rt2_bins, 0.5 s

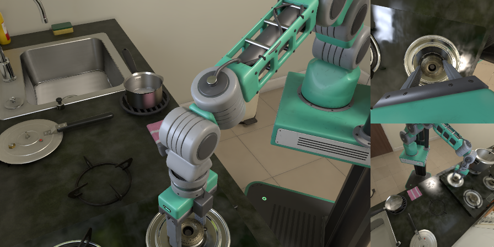R 294 553 123, 0 0 -100, -38 -93 0, 65. Camera 162 921 736, 27 -72 -64, -94 -35 0

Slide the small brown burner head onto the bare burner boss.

0 128 128 127 128 128 128 61
